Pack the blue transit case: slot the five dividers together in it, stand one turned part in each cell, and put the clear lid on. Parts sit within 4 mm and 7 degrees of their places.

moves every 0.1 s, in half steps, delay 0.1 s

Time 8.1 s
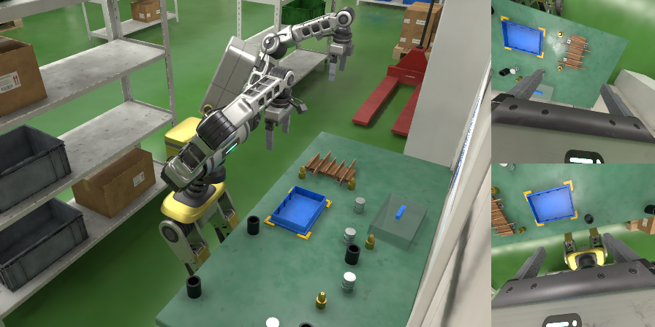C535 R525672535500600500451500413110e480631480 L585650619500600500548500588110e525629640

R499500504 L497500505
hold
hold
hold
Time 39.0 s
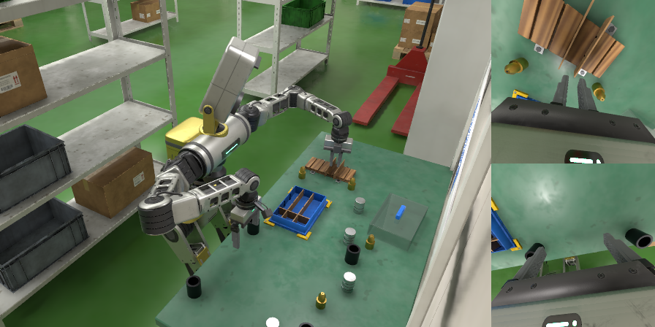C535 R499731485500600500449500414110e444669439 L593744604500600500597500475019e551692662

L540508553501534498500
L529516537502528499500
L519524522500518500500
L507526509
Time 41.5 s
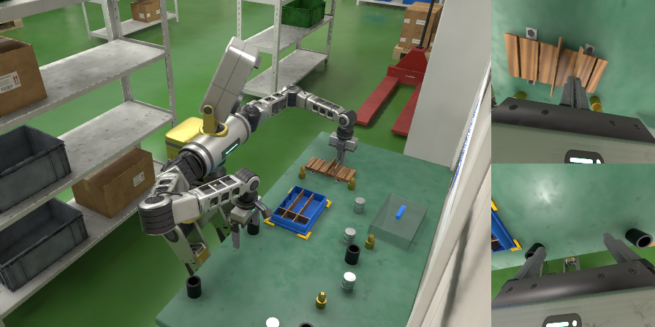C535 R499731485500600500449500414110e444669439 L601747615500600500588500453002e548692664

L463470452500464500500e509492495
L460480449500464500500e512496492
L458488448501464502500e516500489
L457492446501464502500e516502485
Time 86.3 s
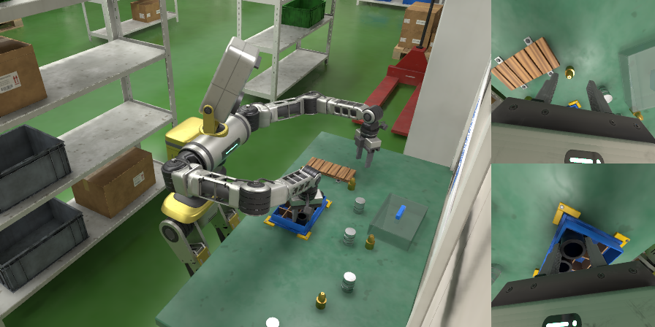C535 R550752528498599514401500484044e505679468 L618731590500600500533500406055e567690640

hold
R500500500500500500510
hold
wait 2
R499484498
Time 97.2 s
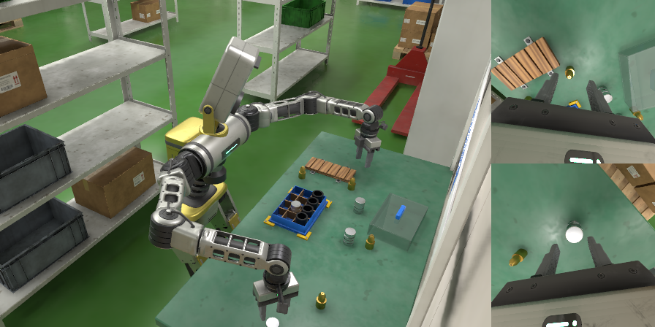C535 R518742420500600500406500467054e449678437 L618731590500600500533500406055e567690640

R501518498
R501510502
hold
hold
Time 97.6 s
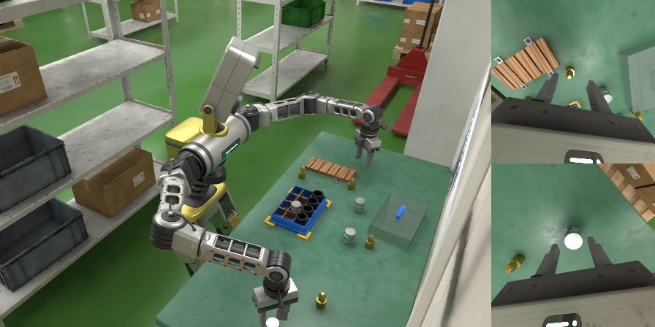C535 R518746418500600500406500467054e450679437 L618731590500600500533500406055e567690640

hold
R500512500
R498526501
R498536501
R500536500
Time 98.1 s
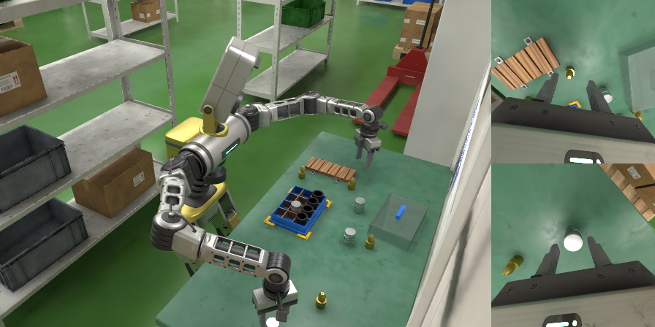C535 R518748418500600500406500467054e450680437 L618731590500600500533500406055e567690640

R500524500
hold
R500500500
hold
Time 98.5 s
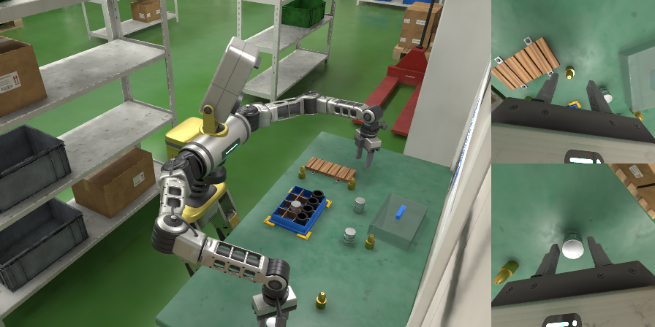C535 R518754418500600500406500467054e450682436 L618731590500600500533500406055e567690640

R502500499499500498460
R500500500499500498460
R500500500500500500460
R500500500501500502490
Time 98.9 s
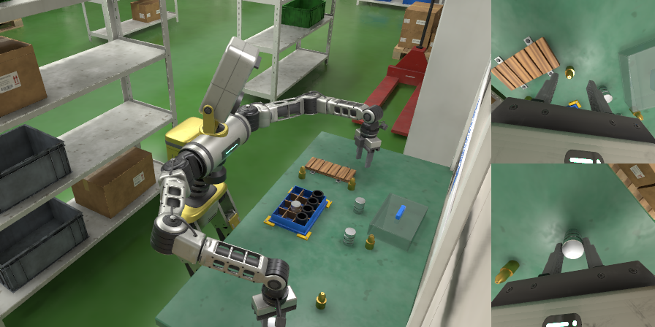C535 R518754418500600500406500467037e450682436 L618731590500600500533500406055e567690640

R500494500500500500490
R501468504500500500490
R503440512
R507426538
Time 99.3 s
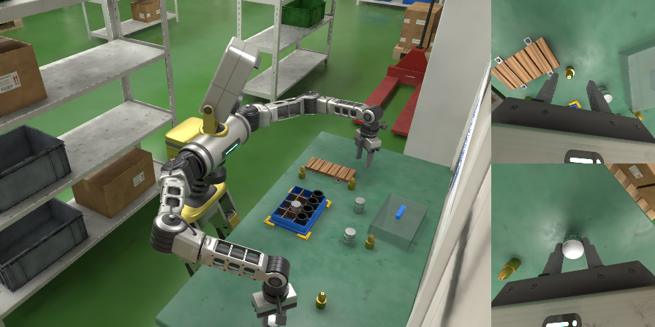C535 R518749418500600500406500467037e450681437 L618731589500600500533500406055e567690640

R512428563e495466505
R518446584
R520466598
R522484606
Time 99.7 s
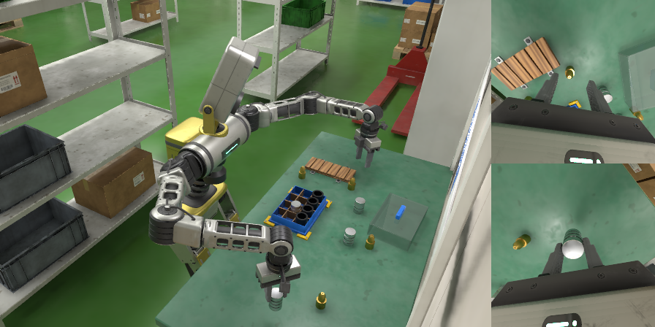C535 R520737430500600500406500467037e449675437 L618731590500600500533500406055e567690640

R521494609
R521498609e536482509
R520498607e541478511
R522498606e550480515
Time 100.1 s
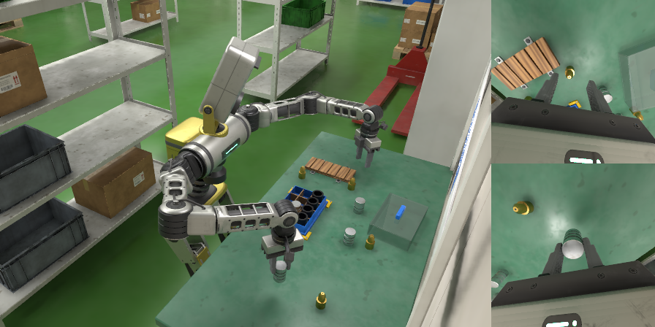C535 R525735454500600500406500467037e455672439 L618731590500600500533500406055e567690640

R523498608e555482518
R523500608e560480522
R520500607
R520500607
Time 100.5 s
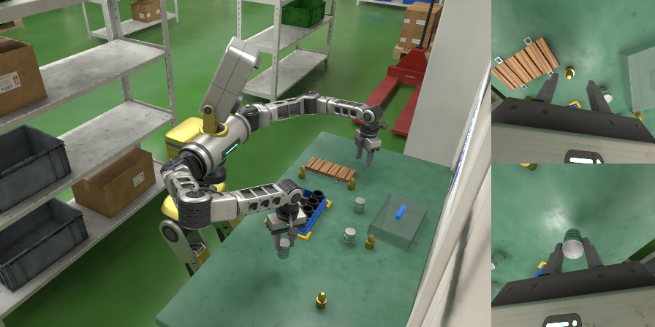C535 R530735480500600500406499467037e467668443 L618731590500600500533500406055e567690640

R522500606
R523498608
R521498609e572484554
R520500607e570484561
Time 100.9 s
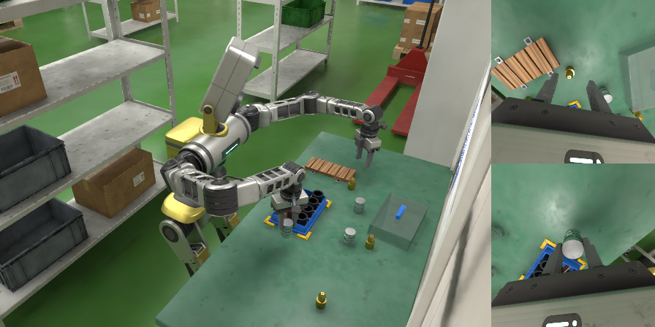C535 R534735503499600500406499467037e483665452 L618731590500600500533500406055e567690640

R521500604e567488566
R520502598
R516506587
R513512569
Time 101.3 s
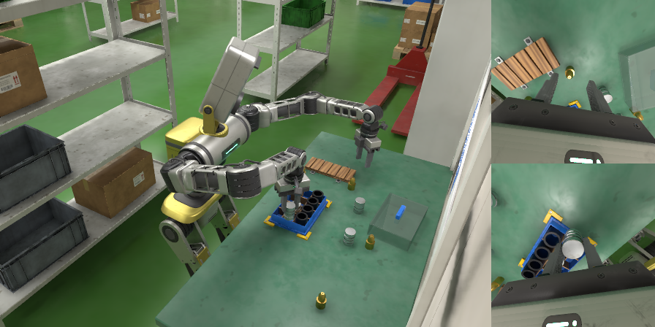C535 R538736525499600500406499467037e497662466 L618731590500600500533500406055e567690640

R510516551
R505520526
R502520508
R499514498
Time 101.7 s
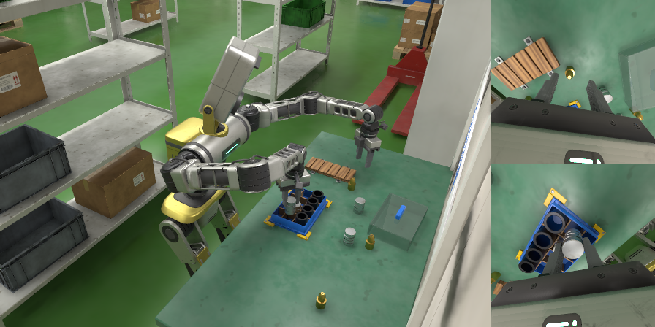C535 R540740534499600500405499467037e504664475 L618731590500600500533500406055e567690640

hold
hold
hold
R500512500
R500526500
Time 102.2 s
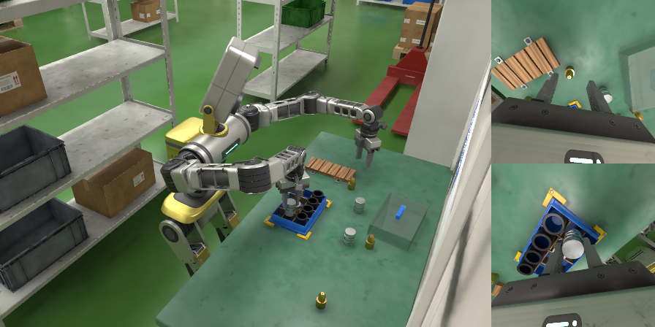C535 R540741534500600500406500467037e505665474 L618731590500600500533500406055e567690640

R500538500
R500542500
R501538502
R500530500
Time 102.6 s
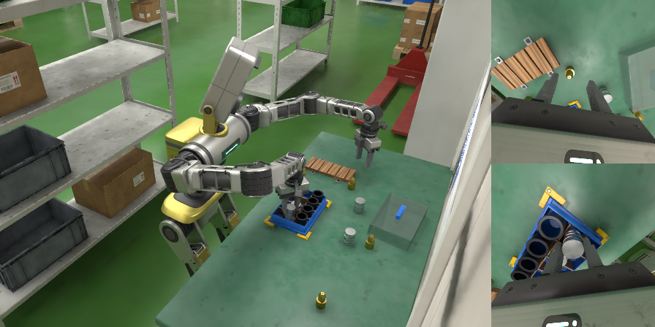C535 R540748534500600500406500467037e506669475 L618731590500600500533500406055e567690640

R500516500
hold
R500500500
hold
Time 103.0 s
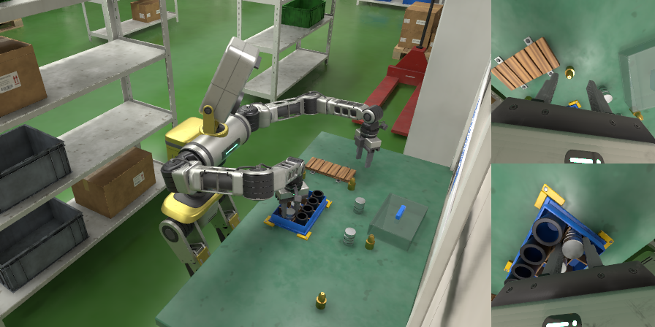C535 R540753534500600500406500467037e507671475 L618731590500600500533500406055e567690640

R500500500500500500510
R500500500500500500507
hold
hold
R500494500 L498500494
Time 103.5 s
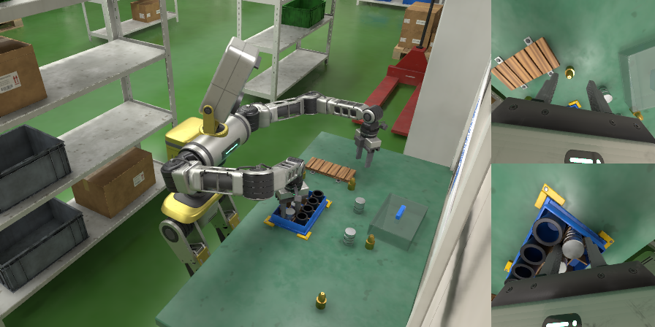C535 R540753534500600500406500467044e508672475 L618731590500600500533500406055e567690640

R499470498 L492502471500502500500
R497444497e483464492 L482504445500504500500
R491426482e472454481 L474506424500504500500
R479422464 L469506413500506500500
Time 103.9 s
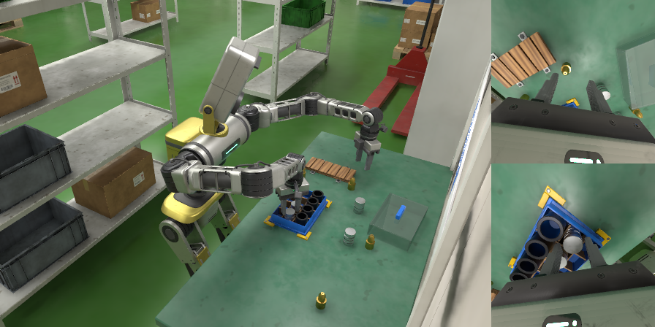C535 R540746533500600500406500467044e506668475 L616731584500600500532500405055e569690637

R469434442 L467506405500506500500
R460454424 L468508403500506500500
R452474414500500500500 L468508403500506500500
R450486412 L468508403500506500500e513498430
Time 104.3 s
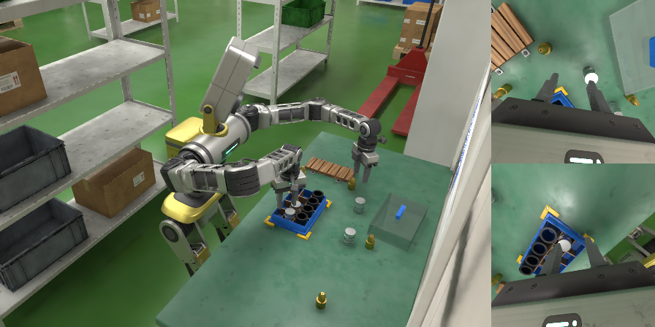C535 R534732522500600500406500467044e495661464 L609733564500600500528500404055e573691625

R449494410 L466506404500506500500e512494426
R451498410 L467506405500506500500e507496423
R451500408 L467508405500506500500
R451500410e406516456 L468508403498506501500
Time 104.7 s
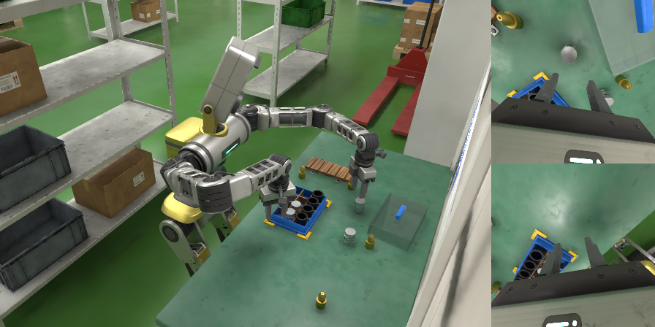C535 R523731503500600500406501467044e476662449 L602734543500600501523500403055e575690609

R454502418e412516467 L468512403498506501500
R461500428 L469516407500506500500
R469500442 L472520416500506500500
R475500455 L475522428500506500500
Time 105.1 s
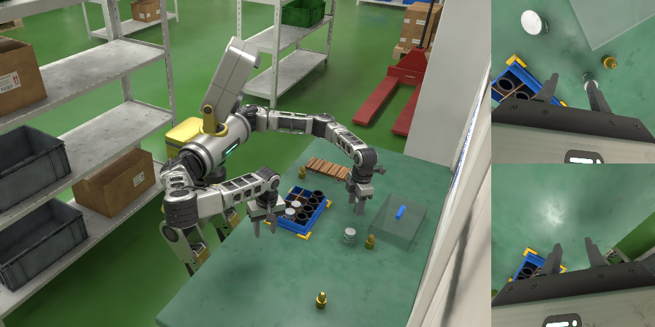C535 R514731487500600501406501467044e457666441 L596736525500600500519500402055e573691590

R487500475 L483526447
L488528464
L495528483498502499500
L498526494
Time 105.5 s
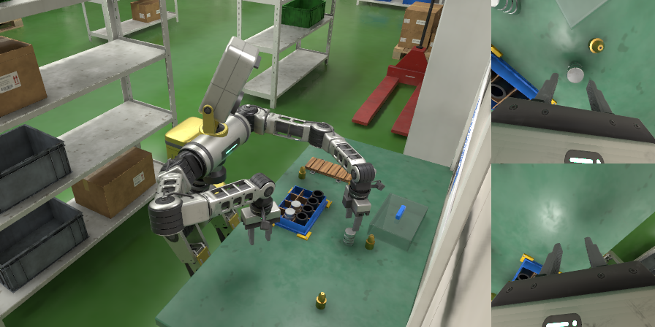C535 R510731478500600500406500467044e450669439 L591742510500600501516501401055e569693578

L500516500500500500500
hold
hold
hold
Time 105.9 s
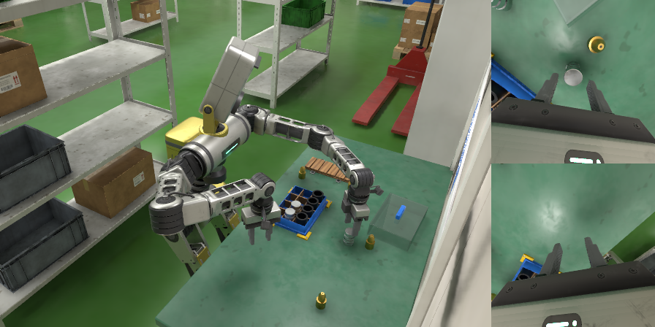C535 R510731479500600500406500467044e450669439 L591746509500600500516500401055e569695578

L500512500
L502526499
L502538501
L500538500
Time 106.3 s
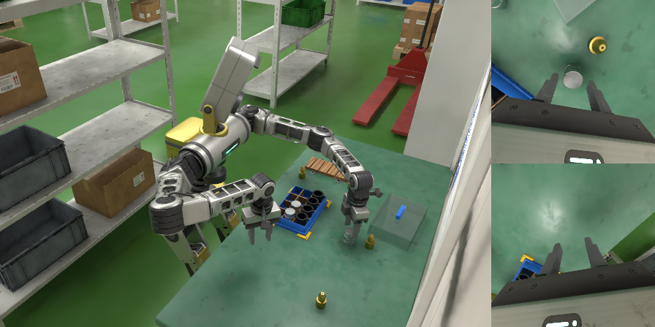C535 R510731479500600500406500467044e450669439 L591749509500600500516500401055e569696578

L500524500
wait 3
L500500500500500500460
L500500500500500500460
L500500500500500500460
hold
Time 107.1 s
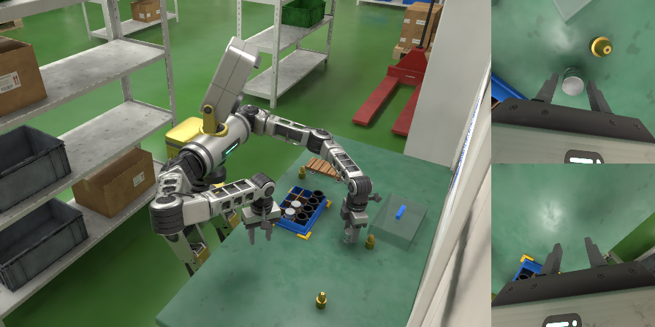C535 R510731479500600500406500467044e450669439 L591754509500600500516500401055e569699578

hold
L500500500500500500463
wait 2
L500484500
L498458501e504472505
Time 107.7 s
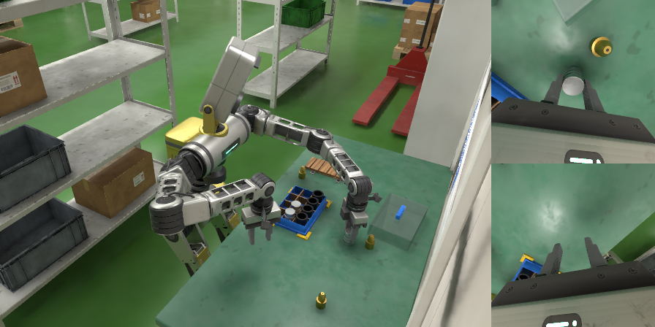C535 R510731479500600500406500467044e450669439 L591754509500600500516500401037e569699578

L492432509
L480422524
L467432545
L451454562
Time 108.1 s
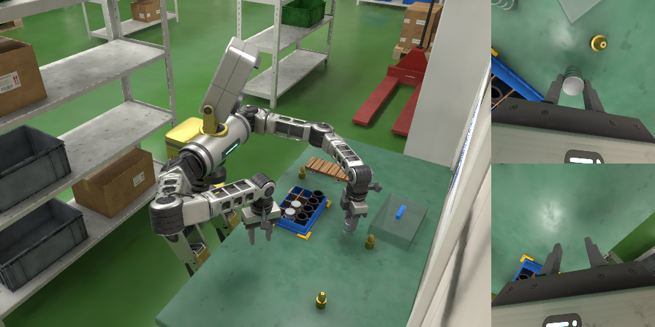C535 R510731479500600500406500467044e450669439 L589741511500600500516500401037e570693581

L442476573
L437492578
L436498581e510502578
L436500581
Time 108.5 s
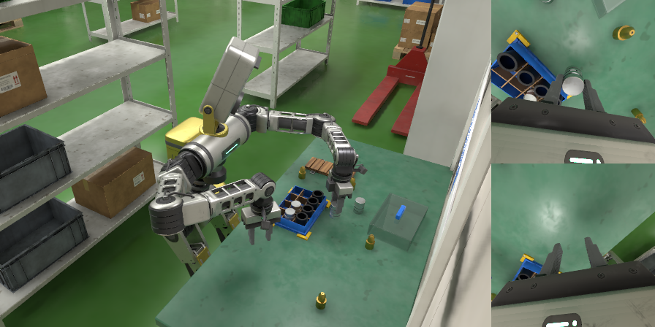C535 R510731479500600500406500467044e450669439 L578735526501600500516500401037e574692597

L435500579
L435502579
L440502573
L446504567
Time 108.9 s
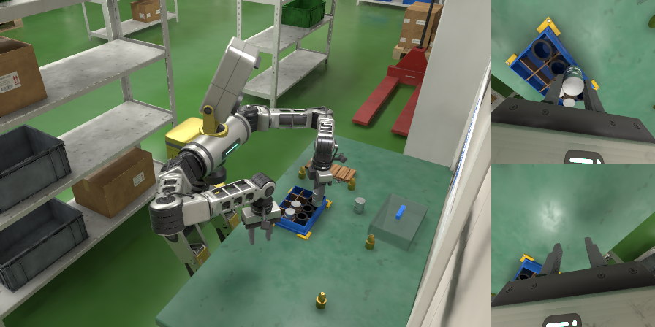C535 R510731479500600500406500467044e450669439 L564735543501600500516500401037e575693613

L455510554
L467516538
L481520522
L492524509
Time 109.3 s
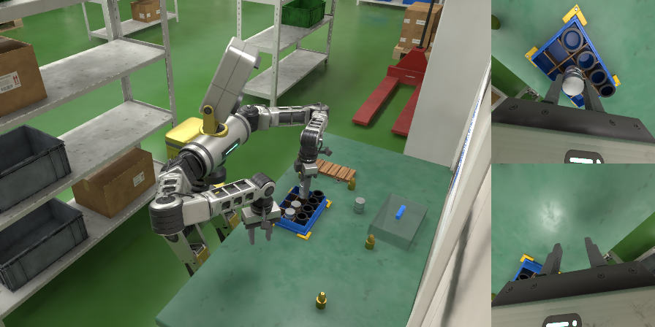C535 R510731479500600500406500467044e450669439 L554737555500600500516500401037e573694623

L498520501
hold
hold
hold
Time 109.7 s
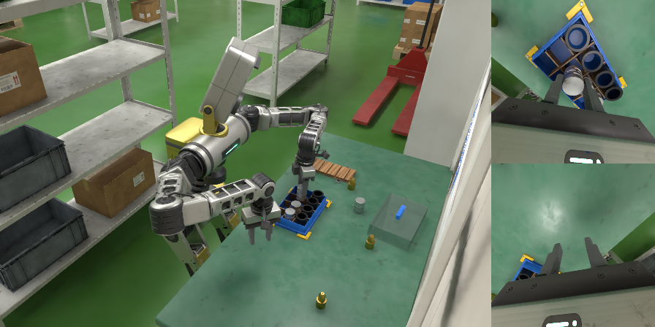C535 R510731479500600500406500467044e450669439 L553741556500600500516500401037e573696624

L500512500
L500528500e499506502
L500538500
L500540500
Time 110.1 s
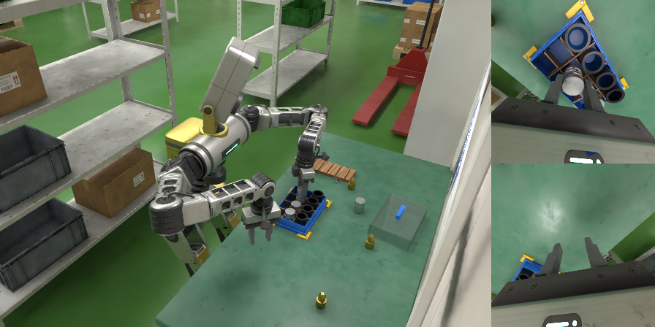C535 R510731479500600500406500467044e450669439 L553743556500600500516500401037e572697625

L500538500
L500530500
L500516500
hold
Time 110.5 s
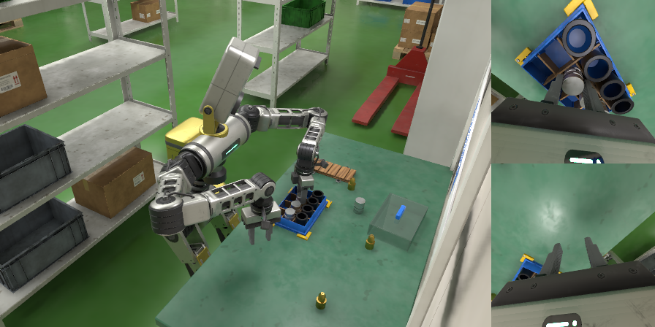C535 R510731479500600500406500467044e450669439 L553751556500600500516500401037e572701625

L500500500
hold
L500500500500500500510
L500500500500500500507
hold
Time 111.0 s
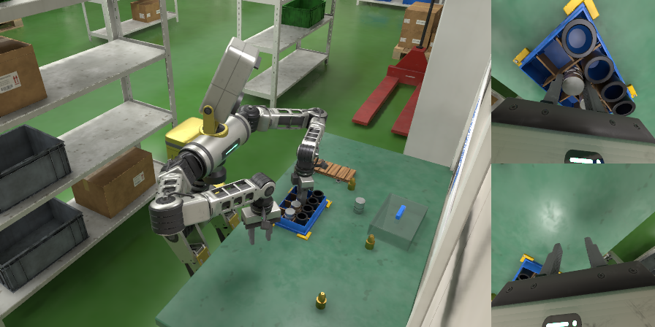C535 R510731479500600500406500467044e450669439 L553753556500600500516500401047e572701625

hold
L500496500
L500468500
L504442501
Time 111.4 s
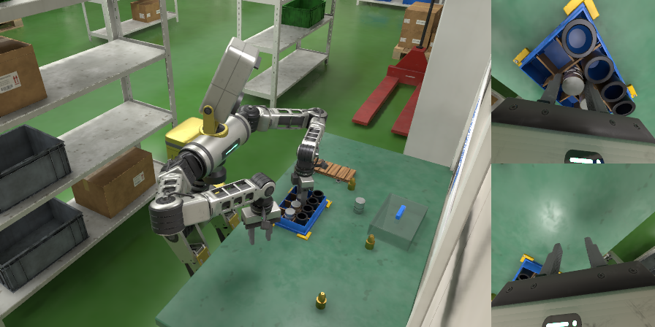C535 R510731479500600500406500467044e450669439 L553752556500600500516500401044e572701625

L530440498
L561454495
R500500500 L586474494
L602492492
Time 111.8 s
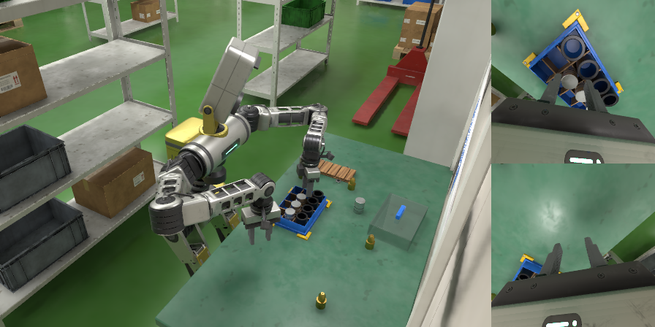C535 R510731479500600500406500467044e450669439 L560741555500600500516500401044e572696626

L610500491
L610500491e503494489
L610500491e505492480
L610502491e506494471
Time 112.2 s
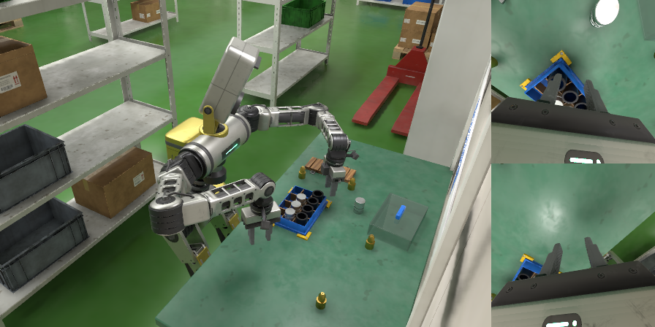C535 R510731479500600500406500467044e450669439 L582740554499600500516500401044e573695624

L602504492e507492467
L590504493e505494467
L567510493
L542520494
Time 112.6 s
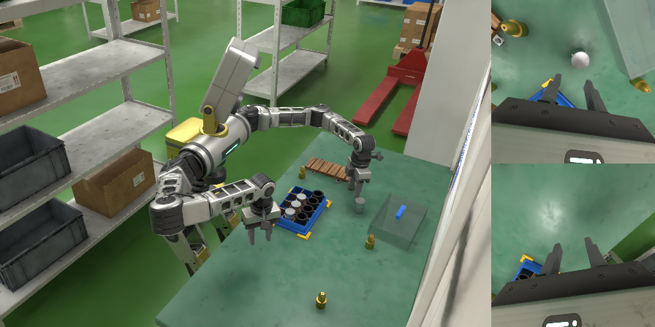C535 R510731479500600500406500467044e450669439 L604740553499600500516500401044e574693617

L520528496
L506526500
L500516500
hold
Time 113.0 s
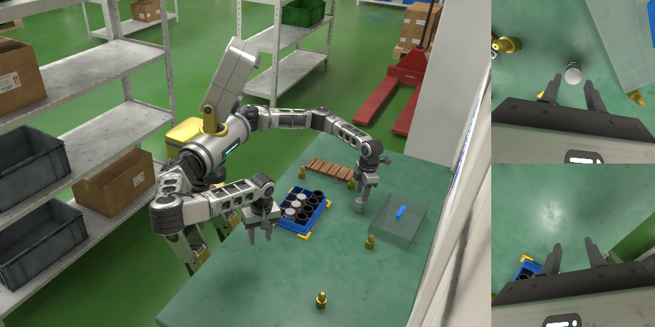C535 R510731479500600500406500467044e450669439 L610745552500600500516500401044e574695614

hold
hold
L500512500500500500508
L500528500
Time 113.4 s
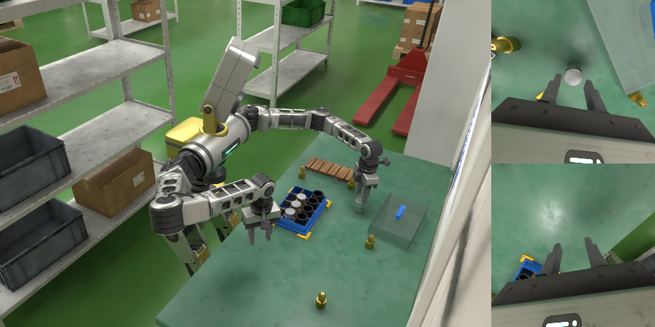C535 R510731479500600500406500467044e450669439 L610746552500600500516500401044e574696615

L500538500
L499536498
L499522498
hold
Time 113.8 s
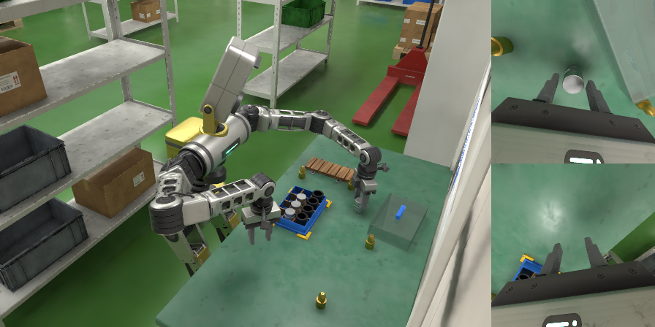C535 R510731479500600500406500467044e450669439 L610752552500600500516500401052e574699614

hold
L500500500
L500500500500500500460
L500500500500500500460
L500500500500500500460
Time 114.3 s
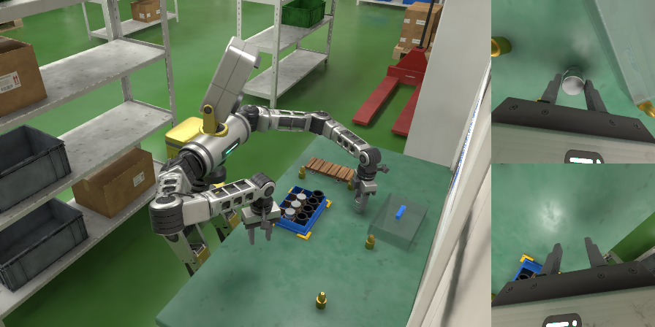C535 R510731479500600500406500467044e450669439 L610753552500600500516500401037e574699614

L500500500500500500490
L500496500500500500490
L498470501500500500490
L494440502
L477424507
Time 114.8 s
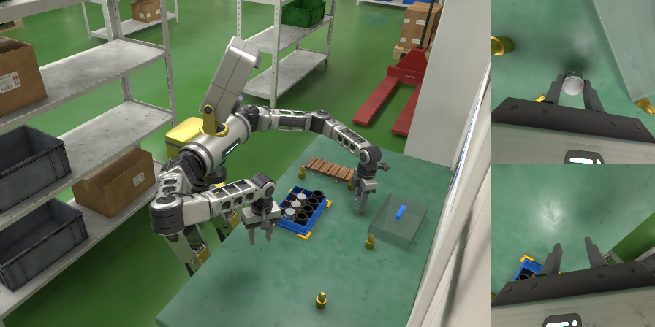C535 R510731479500600500406500467044e450669439 L609749552500600500516500401037e574698615

L456424515
L431444522e494474545
L412466527
L402486530
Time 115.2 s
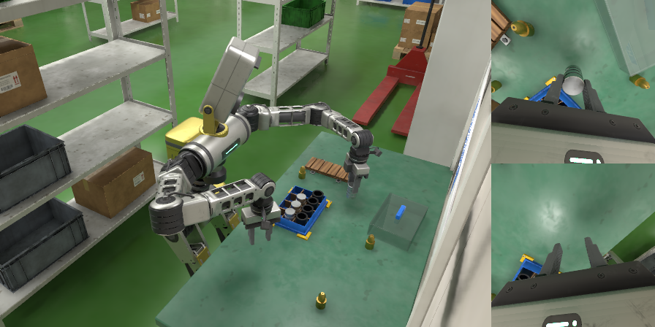C535 R510731479500600500406500467044e450669439 L601737554501600500516500401037e574692621

L399496531
L399500531
L401500530
L408502528
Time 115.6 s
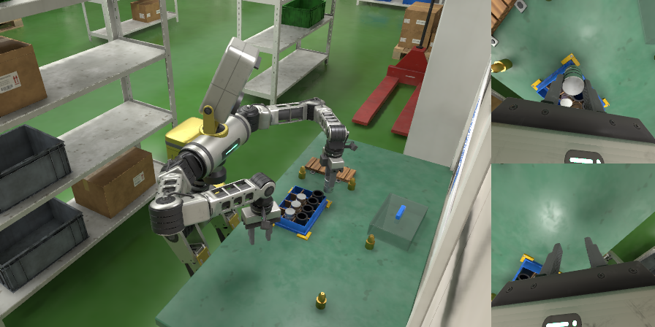C535 R510731479500600500406500467044e450669439 L577735562501600500516500401037e571693631

L419506523
L438514518
L460520512
L481524505
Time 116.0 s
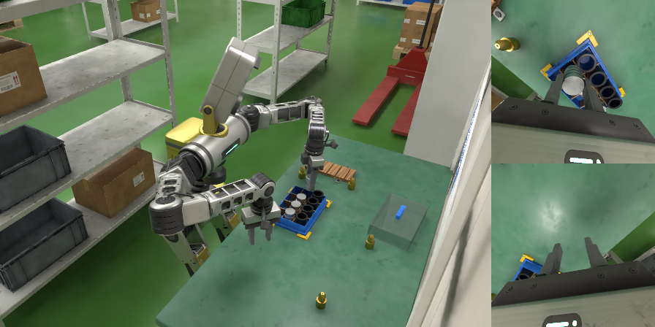C535 R510731479500600500406500467044e450669439 L562736566501600500516500401037e568693637

L494522502
L498514501
hold
hold
